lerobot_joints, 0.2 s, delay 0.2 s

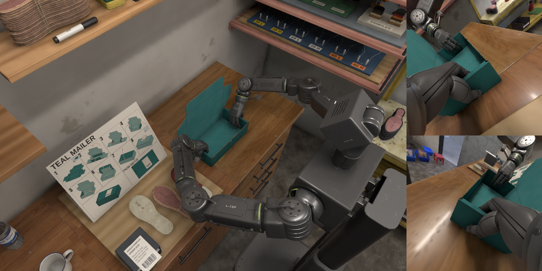R joints 73 39 -89 59 125 -77 -77, 536 -211 939, -24 2 -97, -2 100 2, 4, tips 13 31 105, 17 48 105, 4 47 105, -11 47 102, -23 46 92. L joints 69 27 -81 69 108 -64 -60, 545 59 942, -9 -1 -100, 3 100 -2, 4, tips 13 -31 104, 18 -48 105, 3 -48 105, -11 -48 102, -24 -47 92. Torso joints 801. Base. Camera 60 637 2082, 39 -47 -79, -76 -65 1
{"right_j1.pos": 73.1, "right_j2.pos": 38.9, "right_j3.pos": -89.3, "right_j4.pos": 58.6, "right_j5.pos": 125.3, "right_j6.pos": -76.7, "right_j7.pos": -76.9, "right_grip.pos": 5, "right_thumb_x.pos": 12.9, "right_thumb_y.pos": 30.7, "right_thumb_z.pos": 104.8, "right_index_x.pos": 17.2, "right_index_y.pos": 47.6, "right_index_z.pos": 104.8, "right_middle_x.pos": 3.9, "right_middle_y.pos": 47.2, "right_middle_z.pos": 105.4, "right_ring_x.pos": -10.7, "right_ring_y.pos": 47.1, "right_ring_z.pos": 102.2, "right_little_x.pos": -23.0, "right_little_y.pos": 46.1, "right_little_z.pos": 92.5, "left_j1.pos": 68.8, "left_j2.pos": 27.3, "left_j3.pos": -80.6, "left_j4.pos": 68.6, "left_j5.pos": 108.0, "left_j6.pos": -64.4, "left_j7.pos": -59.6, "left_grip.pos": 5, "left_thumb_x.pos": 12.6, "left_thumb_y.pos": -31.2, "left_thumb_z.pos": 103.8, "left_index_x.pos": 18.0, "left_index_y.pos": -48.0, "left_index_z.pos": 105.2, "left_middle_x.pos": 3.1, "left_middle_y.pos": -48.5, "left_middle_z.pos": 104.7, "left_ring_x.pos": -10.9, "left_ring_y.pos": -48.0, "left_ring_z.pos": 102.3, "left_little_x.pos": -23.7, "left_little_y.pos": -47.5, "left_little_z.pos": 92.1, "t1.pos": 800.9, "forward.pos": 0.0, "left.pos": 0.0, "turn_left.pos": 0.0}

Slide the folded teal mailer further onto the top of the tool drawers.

{"right_j1.pos": 73.1, "right_j2.pos": 38.9, "right_j3.pos": -89.3, "right_j4.pos": 58.4, "right_j5.pos": 125.4, "right_j6.pos": -76.6, "right_j7.pos": -76.7, "right_grip.pos": 0, "right_thumb_x.pos": 14.4, "right_thumb_y.pos": 53.2, "right_thumb_z.pos": 95.3, "right_index_x.pos": 16.9, "right_index_y.pos": 37.9, "right_index_z.pos": 101.0, "right_middle_x.pos": 3.9, "right_middle_y.pos": 38.2, "right_middle_z.pos": 101.4, "right_ring_x.pos": -9.8, "right_ring_y.pos": 43.6, "right_ring_z.pos": 101.3, "right_little_x.pos": -23.0, "right_little_y.pos": 42.1, "right_little_z.pos": 90.5, "left_j1.pos": 68.8, "left_j2.pos": 27.3, "left_j3.pos": -80.6, "left_j4.pos": 68.5, "left_j5.pos": 108.0, "left_j6.pos": -64.3, "left_j7.pos": -59.5, "left_grip.pos": 0, "left_thumb_x.pos": 14.0, "left_thumb_y.pos": -50.2, "left_thumb_z.pos": 95.8, "left_index_x.pos": 16.6, "left_index_y.pos": -37.9, "left_index_z.pos": 101.2, "left_middle_x.pos": 3.4, "left_middle_y.pos": -44.0, "left_middle_z.pos": 102.8, "left_ring_x.pos": -10.0, "left_ring_y.pos": -44.3, "left_ring_z.pos": 101.4, "left_little_x.pos": -22.9, "left_little_y.pos": -44.9, "left_little_z.pos": 91.3, "t1.pos": 800.9, "forward.pos": -0.1, "left.pos": 0.0, "turn_left.pos": 0.0}
